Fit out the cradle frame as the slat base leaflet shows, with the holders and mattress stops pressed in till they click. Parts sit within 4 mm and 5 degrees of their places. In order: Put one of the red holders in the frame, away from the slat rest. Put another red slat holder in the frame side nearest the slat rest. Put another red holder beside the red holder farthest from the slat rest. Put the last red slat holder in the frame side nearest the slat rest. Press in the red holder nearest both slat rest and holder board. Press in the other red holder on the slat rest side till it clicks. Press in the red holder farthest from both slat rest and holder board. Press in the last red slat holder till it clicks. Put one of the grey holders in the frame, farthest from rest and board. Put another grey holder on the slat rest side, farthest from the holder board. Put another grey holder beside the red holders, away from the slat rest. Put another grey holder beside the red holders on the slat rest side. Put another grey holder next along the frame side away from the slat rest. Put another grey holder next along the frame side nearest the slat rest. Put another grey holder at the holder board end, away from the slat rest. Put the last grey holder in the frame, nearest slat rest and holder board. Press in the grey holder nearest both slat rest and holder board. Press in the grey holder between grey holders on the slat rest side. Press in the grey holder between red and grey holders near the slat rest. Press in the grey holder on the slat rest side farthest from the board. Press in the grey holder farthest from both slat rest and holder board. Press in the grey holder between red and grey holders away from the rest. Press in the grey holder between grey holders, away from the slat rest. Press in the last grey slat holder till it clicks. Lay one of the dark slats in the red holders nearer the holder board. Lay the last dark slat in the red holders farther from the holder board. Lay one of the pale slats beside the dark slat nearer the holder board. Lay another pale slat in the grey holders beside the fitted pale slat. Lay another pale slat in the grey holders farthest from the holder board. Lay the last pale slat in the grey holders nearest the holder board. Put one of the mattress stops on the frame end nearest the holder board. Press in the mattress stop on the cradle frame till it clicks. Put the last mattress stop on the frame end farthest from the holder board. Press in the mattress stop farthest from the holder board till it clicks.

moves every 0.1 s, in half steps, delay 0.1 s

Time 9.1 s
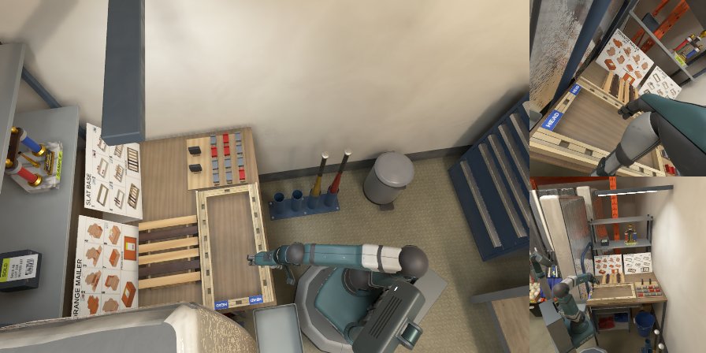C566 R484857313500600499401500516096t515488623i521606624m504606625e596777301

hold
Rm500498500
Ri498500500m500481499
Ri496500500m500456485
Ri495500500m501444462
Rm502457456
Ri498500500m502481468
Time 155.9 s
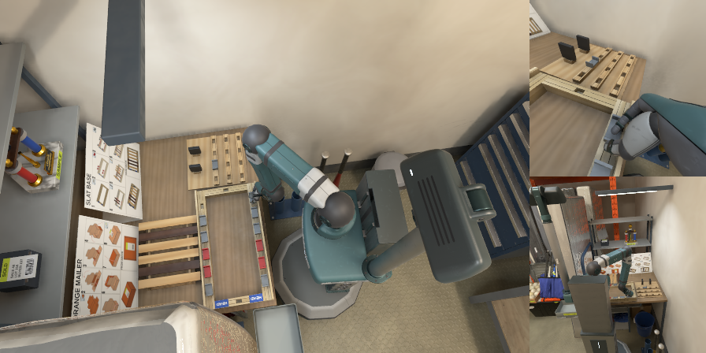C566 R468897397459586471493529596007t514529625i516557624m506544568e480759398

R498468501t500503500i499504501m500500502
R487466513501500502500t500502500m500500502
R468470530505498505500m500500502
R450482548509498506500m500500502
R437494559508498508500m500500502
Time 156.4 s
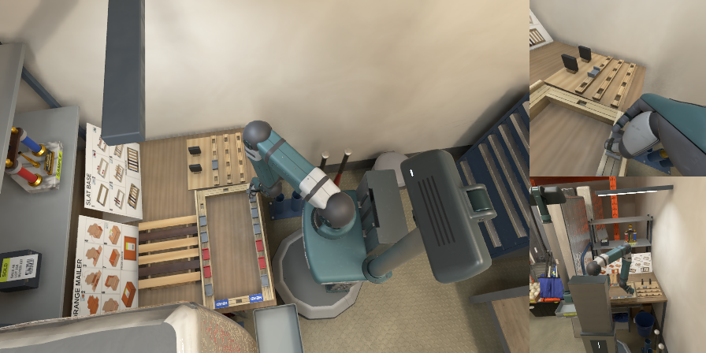C566 R463890401457586473492526596006t515532625i515561625m506544571e481752397

R431500566510500511500m500500502
R429500568510500511500
R431500568510500511500m500500501
R431500568510500511500m500499501
R433498568512500511500
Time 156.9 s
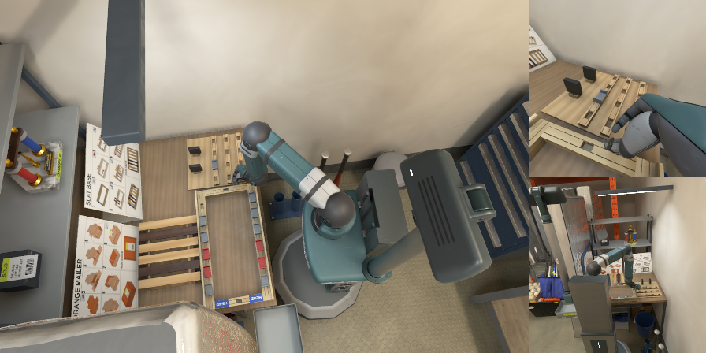C566 R444890419450584480490517598006t515532625i515561625m506544573e480754398

R433500568512500511500
R433500568510500511500
R436502565510500509500
R449510552508500508500
R468518533505500505500
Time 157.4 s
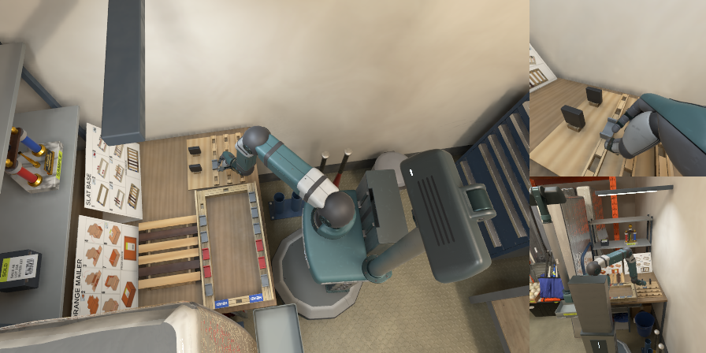C566 R425890437442581488488507599006t515532625i515561625m506543574e480762398

R486516517503500503500
hold
hold
hold
hold
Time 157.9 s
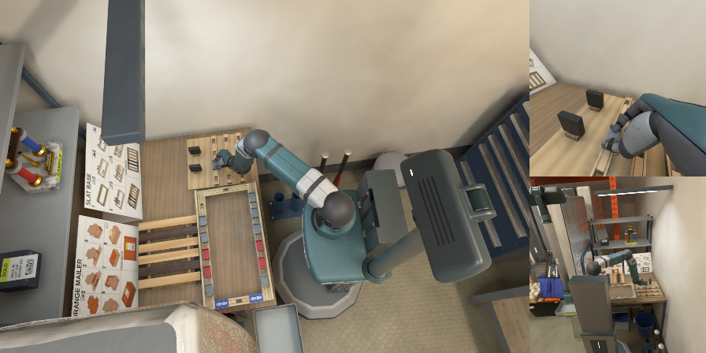C566 R422893441441580489488504599006t515532625i515561625m506543574e480768399

hold
R494514499
R490528498
R490534498500500502500
R492534500
R496530499
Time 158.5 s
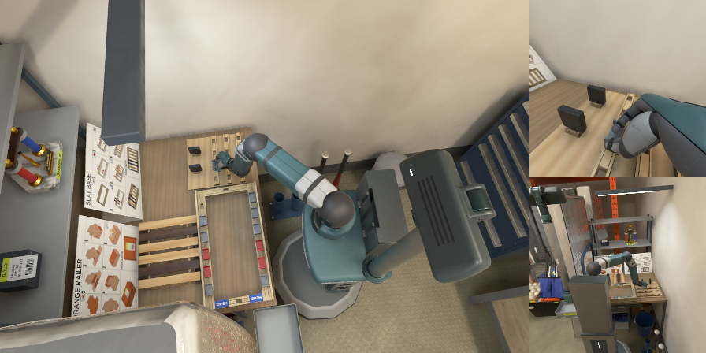C566 R420898440440579489488505599006t515532625i515561625m506543574e479773398

R500522500
R500512500
hold
hold
Rt500506500i500497501
hold
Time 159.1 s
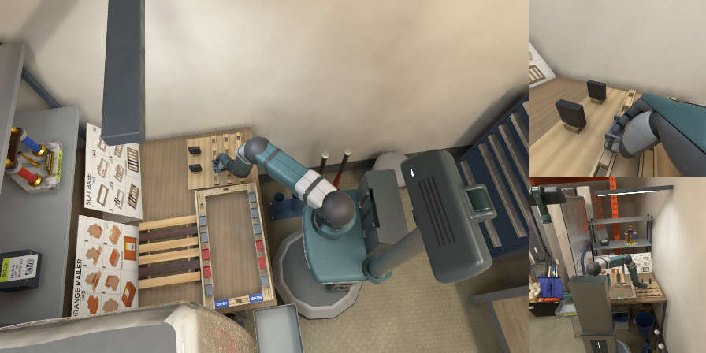C566 R420902440440579489488504599005t515532625i516560625m506543574e479778398

Rt500506499i500496500
Rt501502500i501493500
hold
Rt501505499i501496499
Rt501509497i501496497m500500497
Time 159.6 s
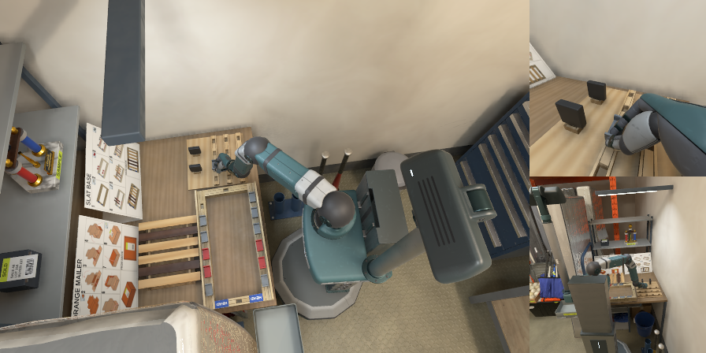C566 R420902440440579489488504599000t515536625i516553626m506543574e479778398

Rt500509497
Rt500510497i501494498m500500497
Rt500508498m500500497
Rm500500497
Rm500500497
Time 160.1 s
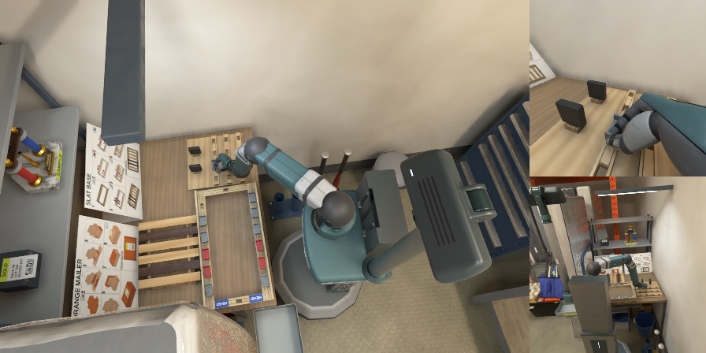C566 R420902440440579489488504599000t515538624i517554625m506543570e479778398

R500496498
R500488498m500500497
R500480500t500507498
R500476498t500505499i500495499m500501499
R496470483496500499500
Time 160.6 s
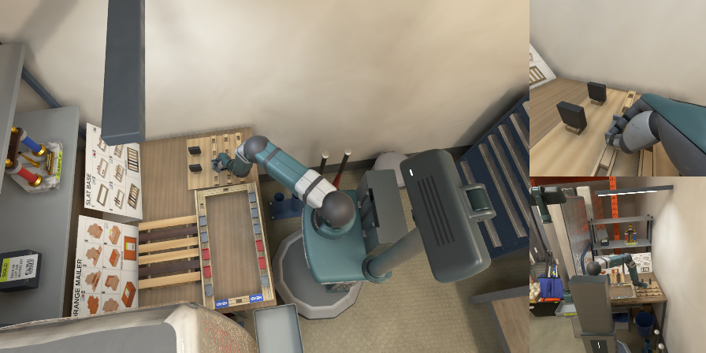C566 R420900440440579489488505599000t515538624i517554626m506544566e479776398

R488466462490500500500m500500502
R482472436484500498500i501494498
R477480414480498499500
R475484404480498499500
R476486402478500497500
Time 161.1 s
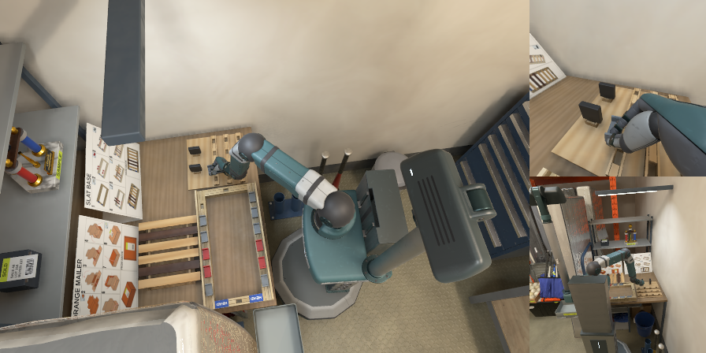C566 R417892427441578481488515598000t515538625i516554626m506544567e475765393

R476486402478500497500
R473486403479500495500
R474486401479500495500
R475488406481500495500
R481500424485500494500
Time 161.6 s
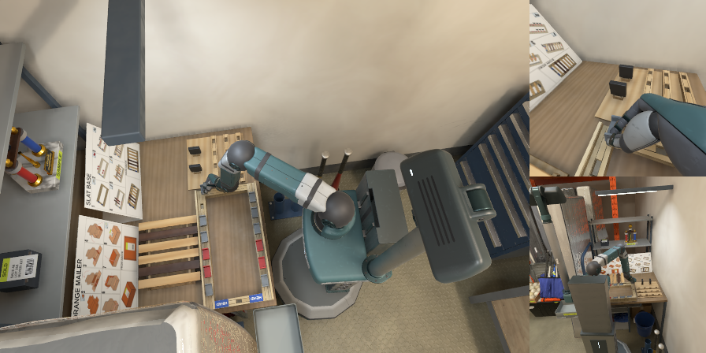C566 R411889401443574466489534593000t515538625i516554626m506544568e468757381

R486512447489500495500
R492512471
R496504489
hold
hold
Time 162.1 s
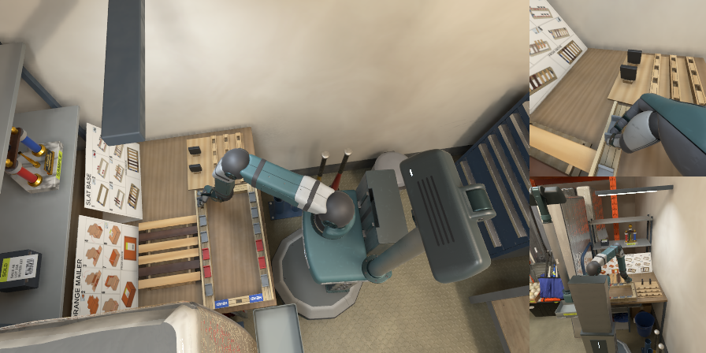C566 R408890389445573460490542590000t515538625i516554626m506544568e464756374

R500514500495504497500
R500528500491508494500
R500530500
R502524500498502500500
R503518495
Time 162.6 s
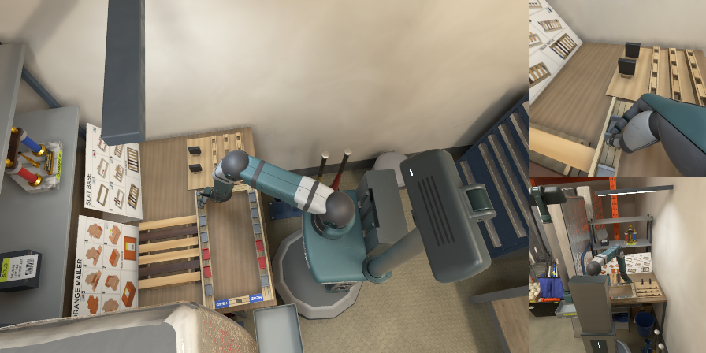C566 R407894389445573459494546589000t515538625i516554626m506544568e464760374

R502516490498500500500t502507498i500497499
R501510494
R500504498t503509497
Rt504510497m500500499
Rt504511497i500497499
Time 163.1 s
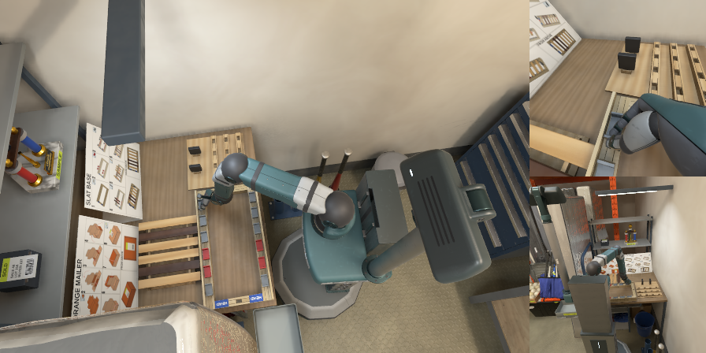C566 R408897387445573458495547588000t514535625i517551625m506544568e463762373

Rt503508498i500498499
Rt501503500i500499500
Rt500499500i500501500m500500501
Rt500497500i499504500
Rt500495499i499506500
Rt501495499i498511500m500500503
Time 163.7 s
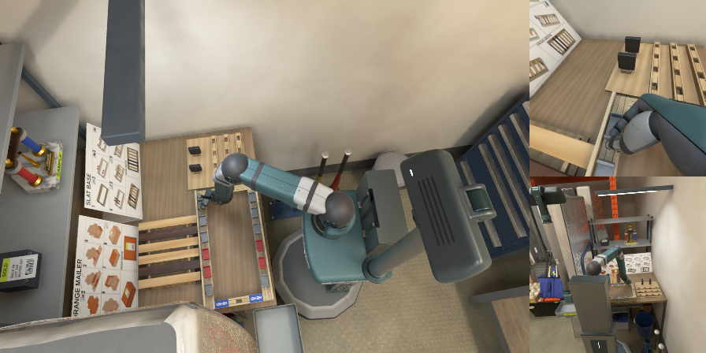C566 R408897387445573458495547588000t513533626i517552625m506544567e463763373

Rt502497499m500500502
Rt501501499i499505500m500500502
R500498500t501503500m500500502
R500484500i500501501m500500502
R500468502t500494500i499508501m500500502
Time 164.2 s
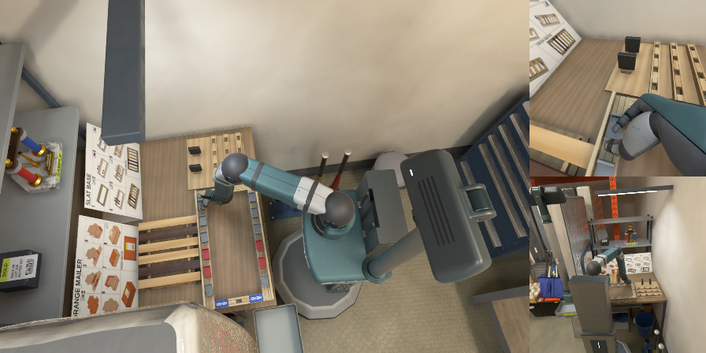C566 R408897387445573458495547588007t515531624i516561625m507544570e463762373

R497468503504492499500t500490500i499511500m500500502
R495480503511482498500i500509500m500500502
R491490502515476497500m500500502
R491496504517472496500i500502500
R491498504520468494500
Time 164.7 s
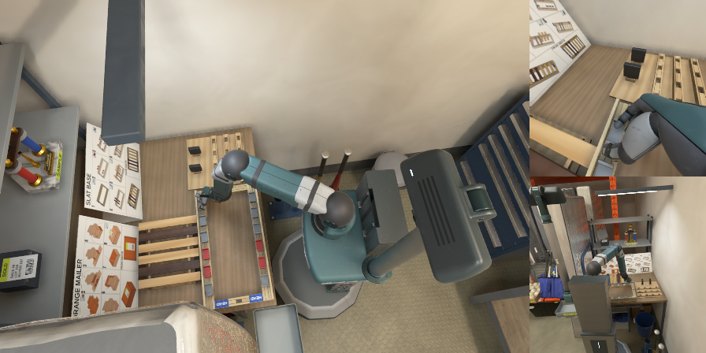C566 R407891388451576458486541590020t515522625i515571625m507544573e464757373

R491498504520468494500
R491498504520468494500
R491498504520468494500
R489498504519470496500
R491498504519470496500
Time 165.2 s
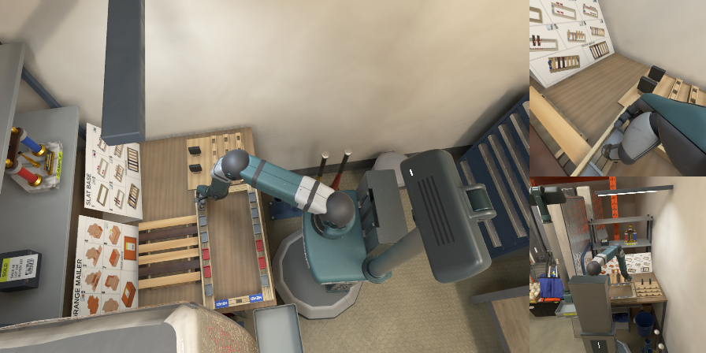C566 R405891389468586461460525588021t515522625i515572625m507544574e464757374

R491498502520468494500
R491498502520468494500
R491498502520470494500
R491500502520470494500
R491500502521470497500
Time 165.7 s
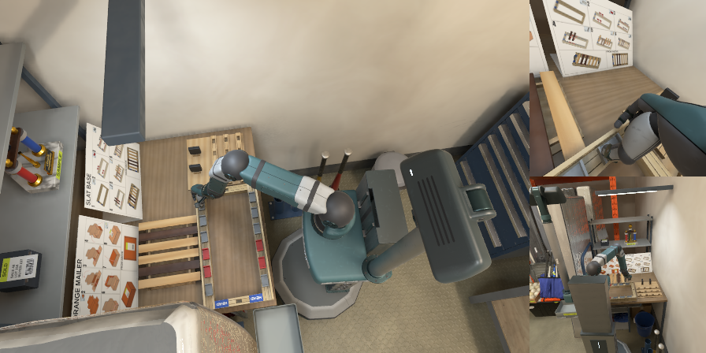C566 R404891391482594470437512577021t515522625i515572625m507544574e464757373

R491500502521470497500
R491498502520470494500
R491498502520470494500
R491500502522470495500
R494502501522470495500
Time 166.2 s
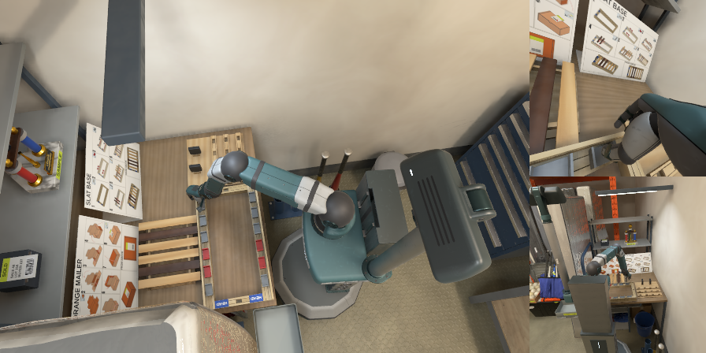C566 R402891392493599485418503557021t515522625i515572625m507544574e463758373

R494504501520472494500
R494506501515478495500
R496504499509486498500
R498500500
hold
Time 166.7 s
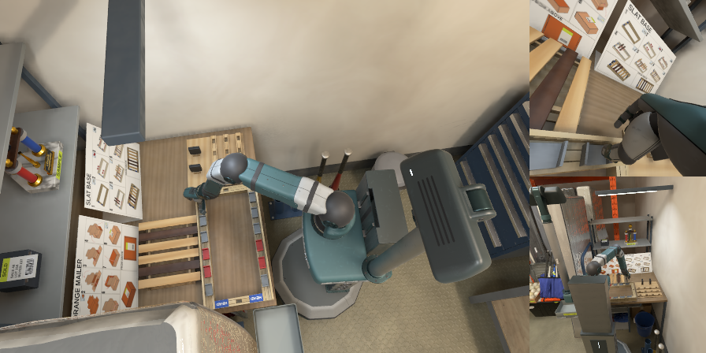C566 R400892393499600500407499538021t515522625i515572625m507544574e463760372

hold
R500514500
R500528500500500502500
R500536500
R500536500
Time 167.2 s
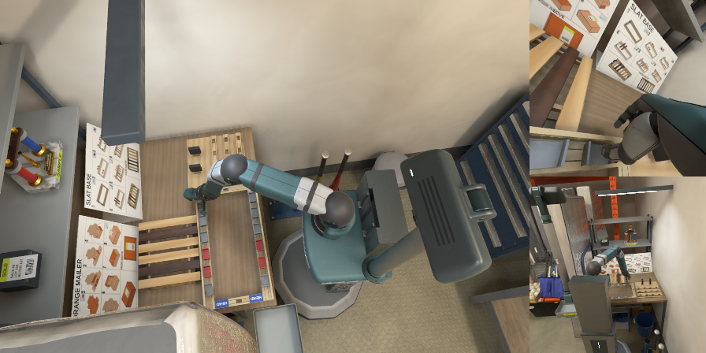C566 R400895393498600501407498537021t515522625i515572625m507544574e463762372

R502536500
R502536499500500500500
R504542499
hold
R506512501t501502501
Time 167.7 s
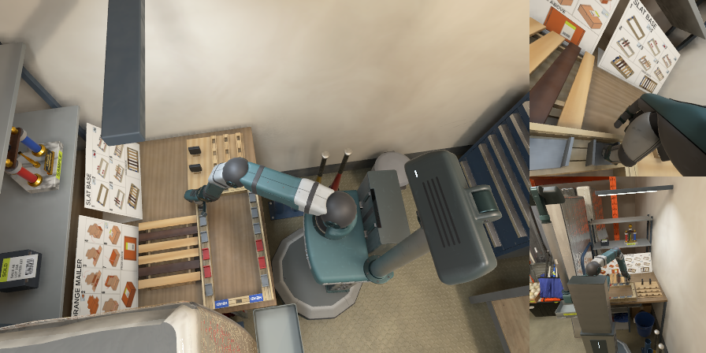C566 R400898393499600500407499538023t514520624i515572625m507544574e462767372

R505480495t502502501
R505462470503494505500
R510456439503488505500
R515476417501486502500t500499500
R512500412500486500500
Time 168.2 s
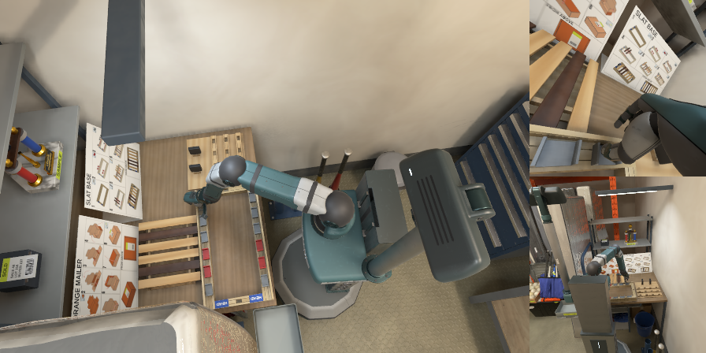C566 R401893386498600501406498533021t516522625i515572625m507544574e462759369

R506528438498490500500
R503546470500494500500
R503550488
R499544496
R502542499
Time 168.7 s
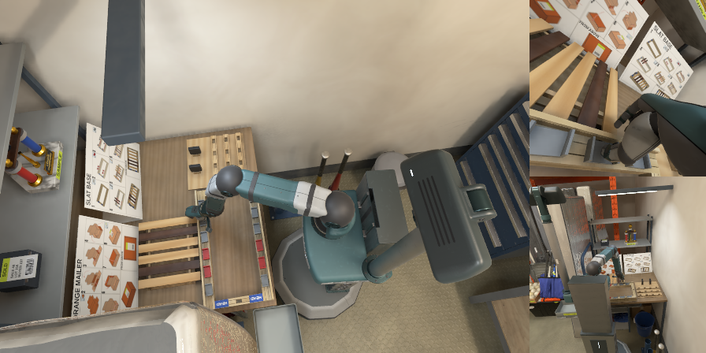C566 R403898373498600501403498526023t515520624i515572625m507544574e459763362

R502542499t501502500
R502512500t501502501
R505480495t502502501
R505460470501494504500
R510456439501488504500
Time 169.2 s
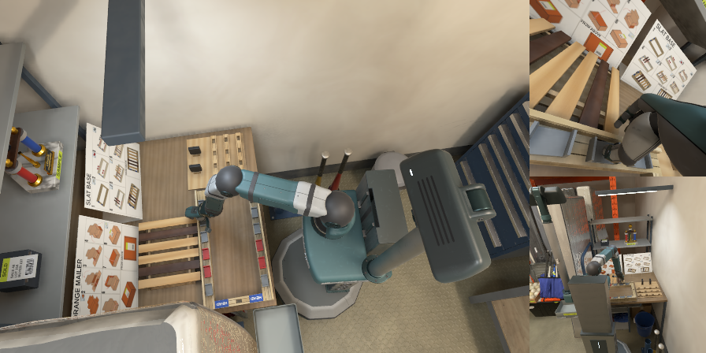C566 R403898372500600500403500525021t514522624i515572625m507544574e459761362

R513476417501484502500
R510500412500484502500t500499500
R506528438500488500500
R505548468
R503550488500498500500
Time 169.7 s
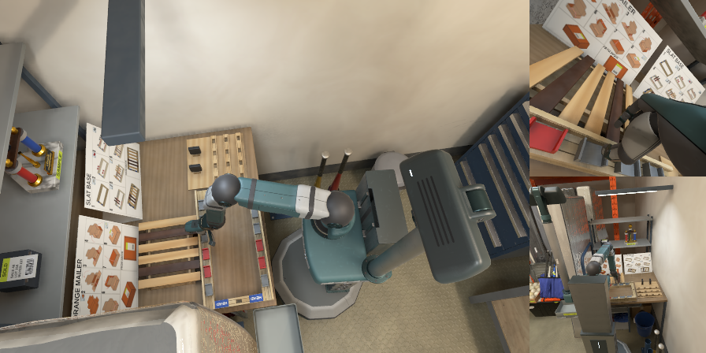C566 R406894354498600500401498513022t515521624i515572625m507544574e458757351

R499544496
R502542499
R502542500t501502501
R501518502t502502501
R502490500t503502502
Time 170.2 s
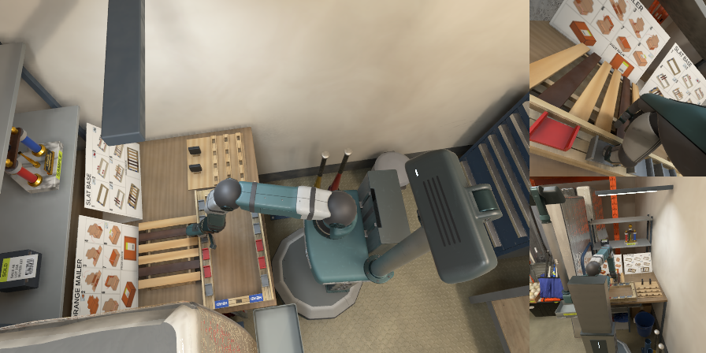C566 R406899352499600500401499512023t513520623i515572625m507544574e457762350

R503472486501498506500
R506460475501494504500
R505472481t500499500
hold
Rt499499499
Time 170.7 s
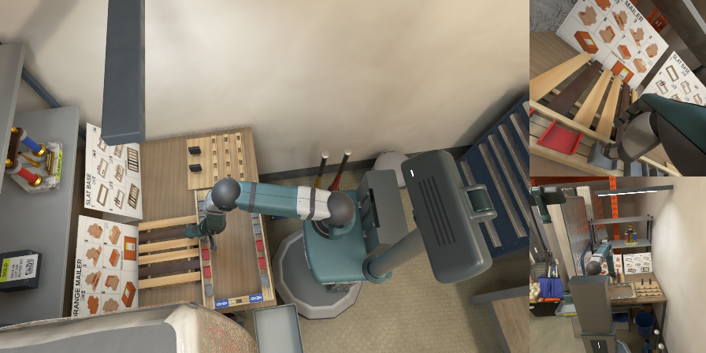C566 R407893349498600500400498509021t516522625i515572625m507544574e458755348

R500500500
hold
hold
R505502460500492500500
R513500419500482500500
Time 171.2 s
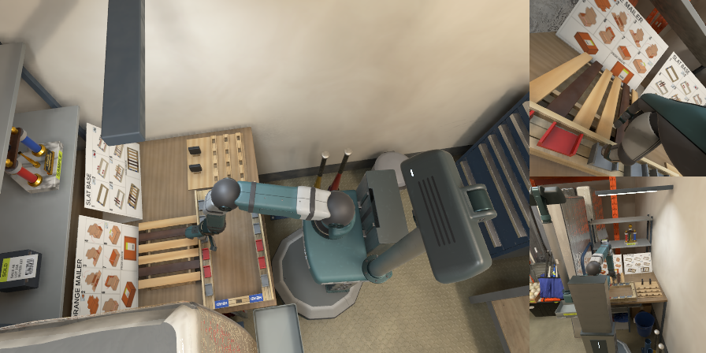C566 R407893349498600500400498509022t515521624i515572625m507544574e458755348

R517500401500478500500
R515500401500480500500
R515500403500480500500
R515498401500480500500
R515498399500480500500
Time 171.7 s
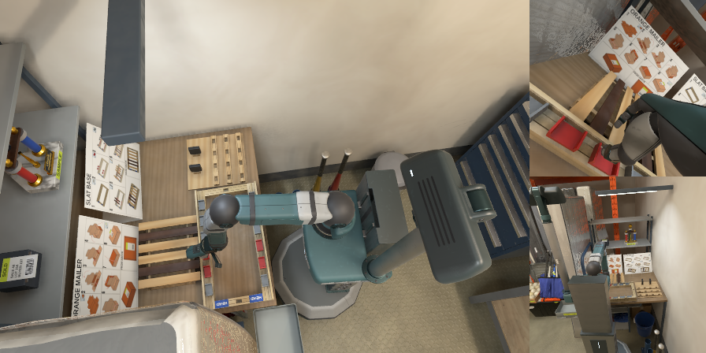C566 R410893325498600500400498491022t515521624i515572625m507544574e458754333

R515498399500480500500
R515500399500480500500
R515502403500480500500
R514510423500484500500
R510518447500490500500
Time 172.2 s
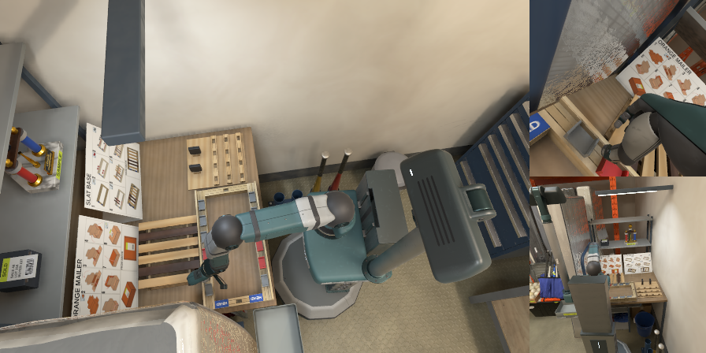C566 R414893299498600500404498472022t515521624i515572625m507544574e461755317

R507530471
R502538490500498502500
R500538498
R500536498500500500500
R502542500t500502501
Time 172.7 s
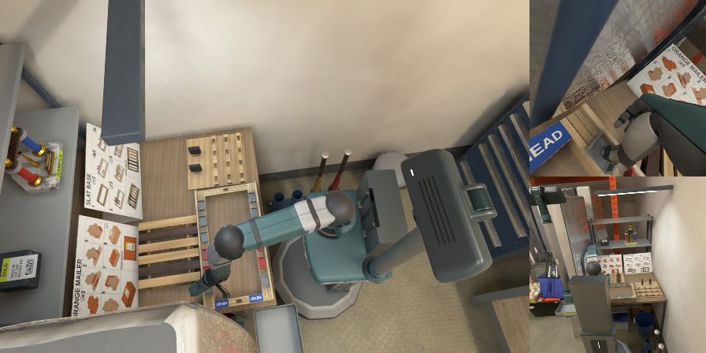C566 R415898292498600499406498467024t515519624i515572625m507544574e461761312

hold
R501516502t502503502
R505490503
R515472506t503502501
R535462508499498506500t502501500
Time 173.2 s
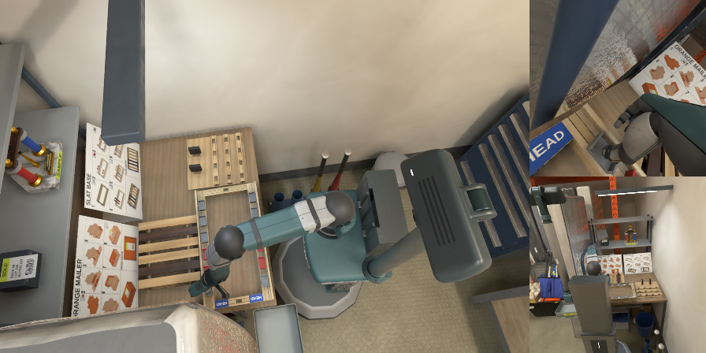C566 R416898292500600500406500467021t514522625i515572625m507544574e462760312

R563472511501496504500t500499500
R584490511501494502500t499499499
R593500514502494500500
R597500515502494500500
R598500513500492500500
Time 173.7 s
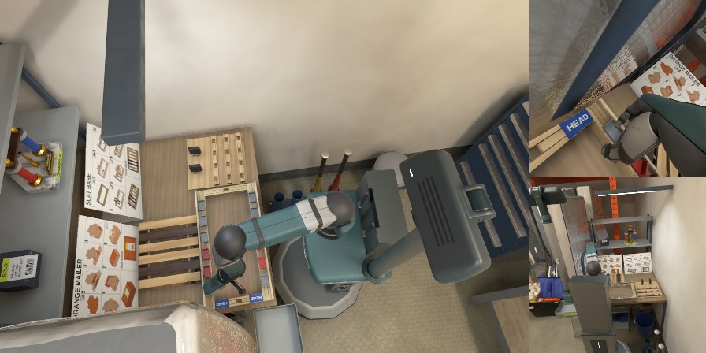C566 R433893295497600500407498463021t515522624i515572625m507544574e463753310

R598500513500492500500
R596500512500492498500
R596500512500492498500
R598502513499494498500
R593502514498494500500
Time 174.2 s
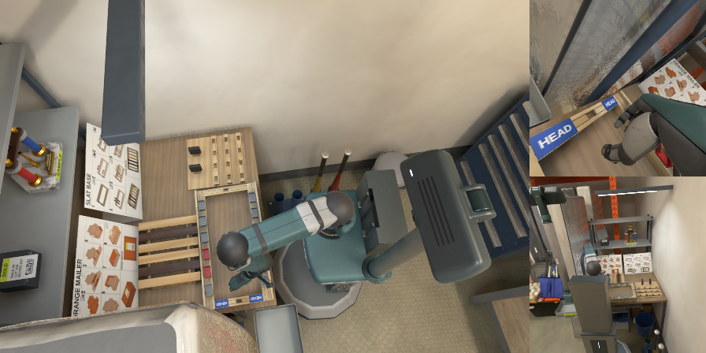C566 R459892298497600500410498457021t515522624i515572625m507544574e465755305

R573510511498494500500
R550520506
R524530502499498498500
R508534500
R500532500
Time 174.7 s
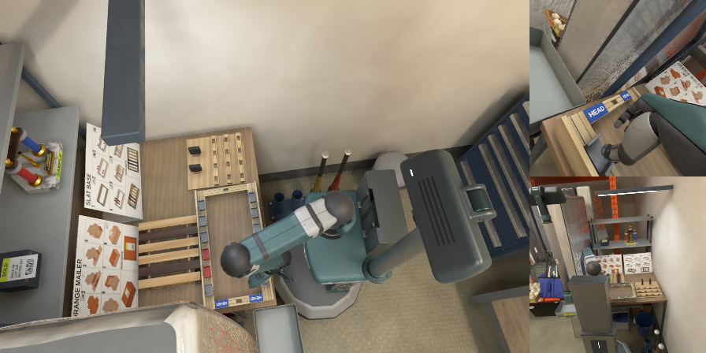C566 R476896301498600499412498453021t515522624i515572625m507544574e466765300

R500528500500500500500
R498530500t500499501
R496530499t500497502
R494510499
R493486503t501495503
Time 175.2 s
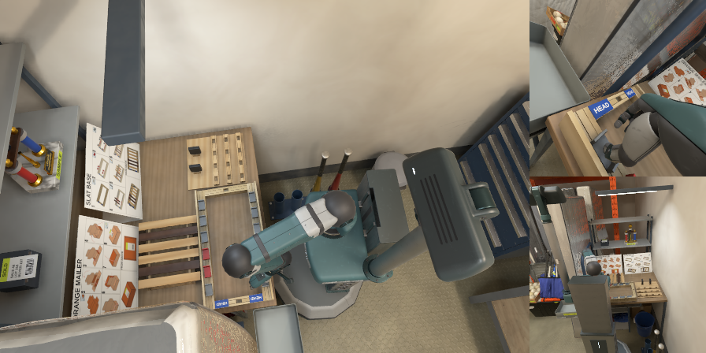C566 R477899301500600499412500453019t514524622i515572625m507544574e467767300

R494470519499508504500
R496464536497514503500t501499500
R498476528t500501499
Rt500502499
hold
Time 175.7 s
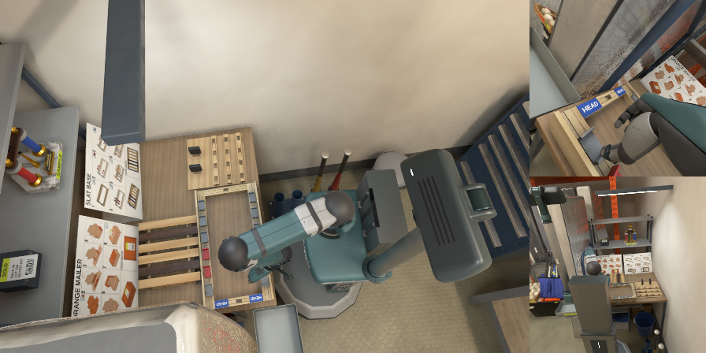C566 R476893305498600498409498459023t515520625i515572625m507544574e464762304

R498500500500500500500
hold
R498500510500502500500
R494500542500516500500
R489500575500530500500
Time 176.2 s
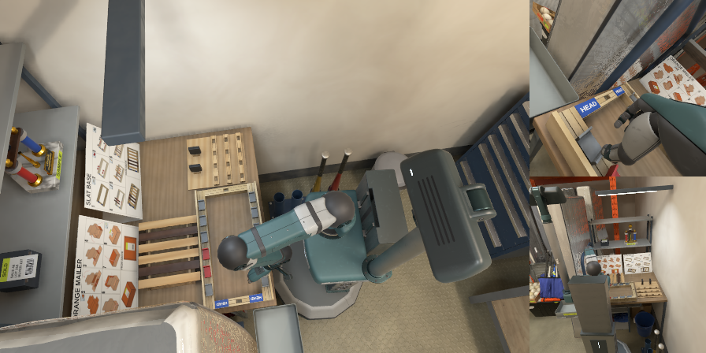C566 R475893306498600499409498459022t515521624i515572625m507544574e464762305

R486500595500536500500
R485500599502538500500
R485498599502538500500
R485498599502538500500
R485500601502538500500
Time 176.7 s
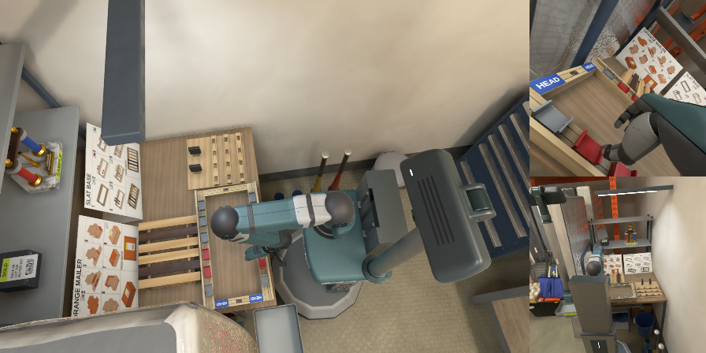C566 R472893329498600499401498490022t515521624i515572625m507544574e457764331

R484500603502538500500
R486500604502538500500
R487500600500536500500
R489508584500530500500
R492518562500522500500
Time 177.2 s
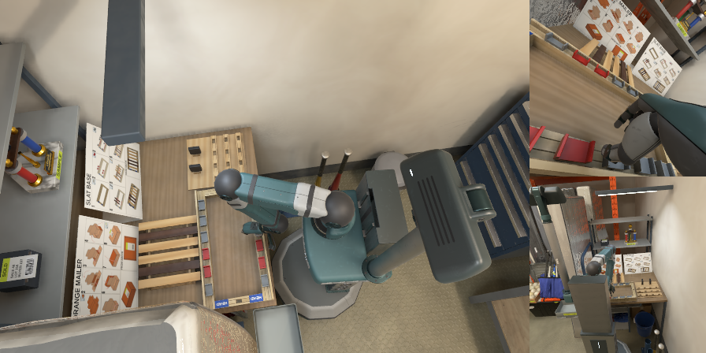C566 R468893355498600500403498525022t515521624i515572625m507544574e459761361

R496528534
R499532512
R501532504
R501528502
R500534502
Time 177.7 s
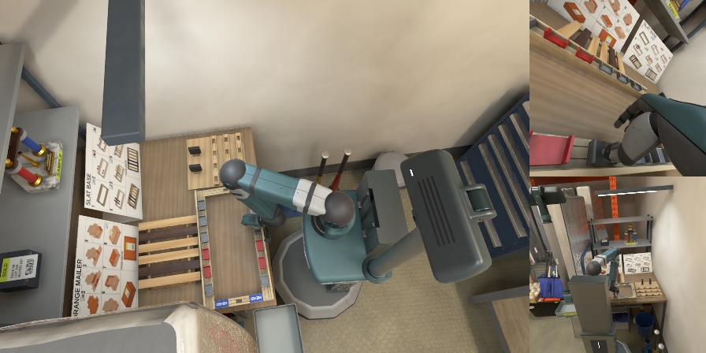C566 R466898364498600500406498535022t516521624i515572625m507544574e462765369

R498530501t499499501
R498502501
R496472507503502505500t499498502
R496458534503510505500t499498502
R496462563501518502500t500500501
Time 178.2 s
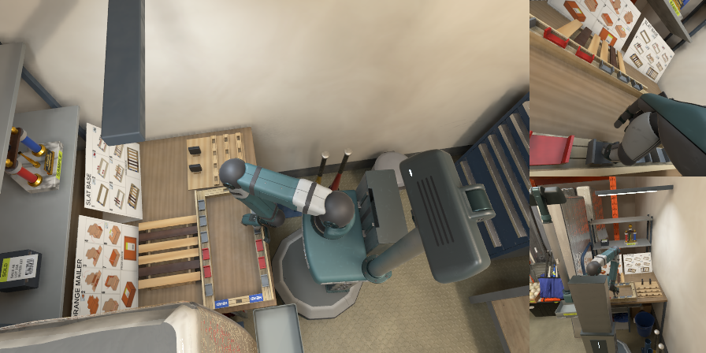C566 R466897364499600500406499535022t515521624i515572625m507544574e462763370

R491480582502524500500t500501500
R488498588500524500500
R493522564500518500500
R498542536502510500500
R500548516
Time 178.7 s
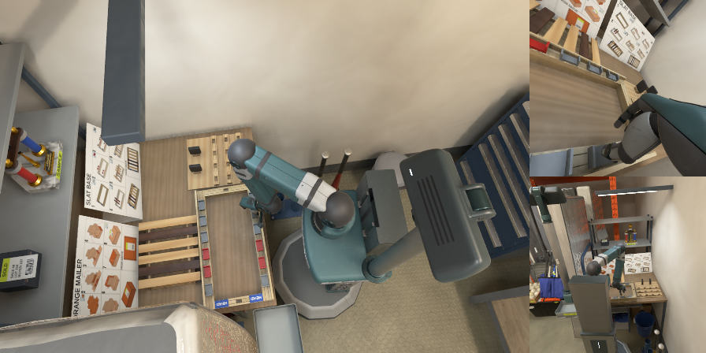C566 R464894382498600500414499552021t515522625i515572625m507544574e469757384

R499542506
R500534502
hold
R500506502501500502500t500499501
R498476508
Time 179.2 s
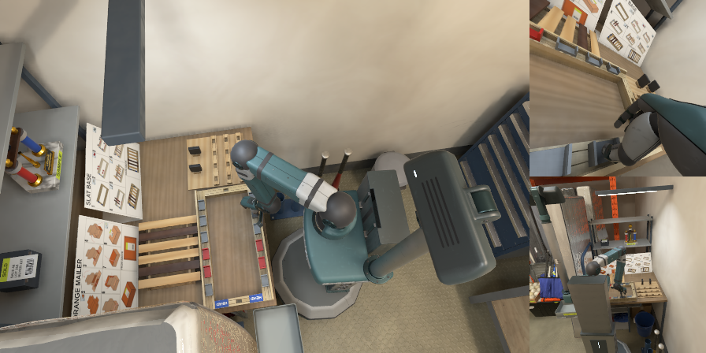C566 R464899384500600500415500553021t515522624i515572625m507544574e469761385

R496460534505506505500
R496460561503514503500
R493478581501518502500
R488498586500518500500
R491524564500514500500
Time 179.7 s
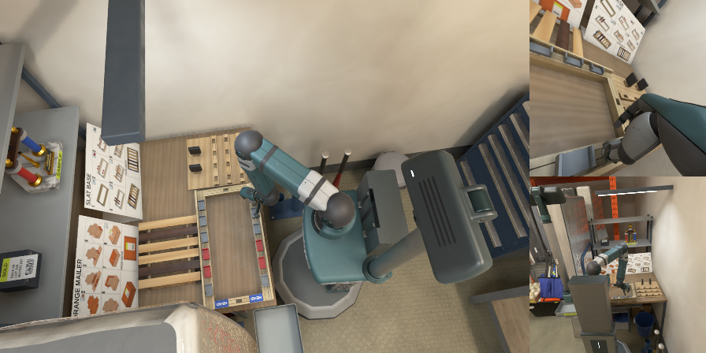C566 R463892395498600501420498560022t515521625i515572625m507544574e475753391

R499544533
R501548513
R501542504
R502538500
R502536500
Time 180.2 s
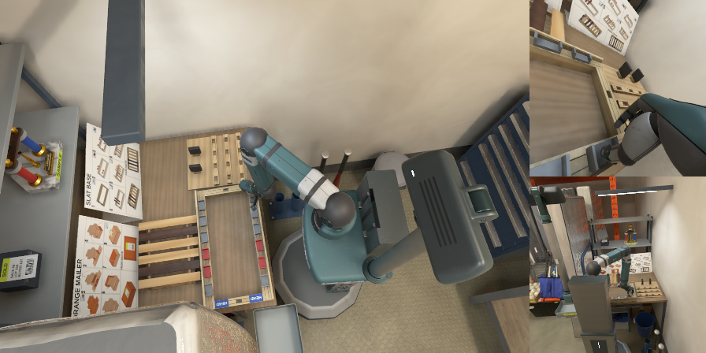C566 R461898404499600501424498565023t516520624i515572625m507544574e477759395

R500504502
R495504503500500500500t500499501i500501500
hold
R502504500
hold
